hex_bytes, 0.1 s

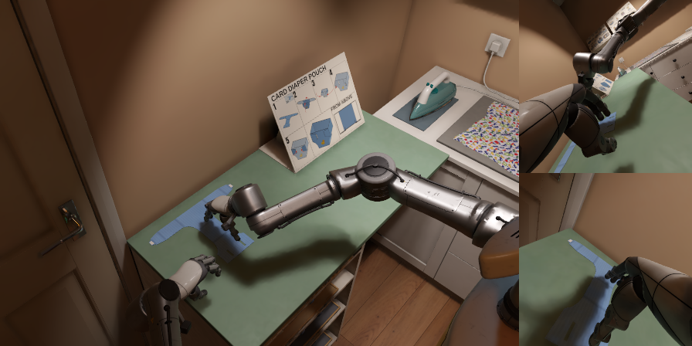R -115 1129 884, 0 100 1, -72 -1 69, 104, tips 9 -10 133, 25 112 135, 6 113 135, -11 113 131. L -131 1079 659, 29 88 37, -43 47 -77, 43, tips 14 -21 134, 25 -80 135, 6 -81 135, -11 -82 131. Base. Camera 1190, 0 71 71, 100 0 0

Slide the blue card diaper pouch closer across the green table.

7FE83C8188008008000008008008008008008008008008008008008007F48578898398338BF94F800800800800800800800800800800800800800800800
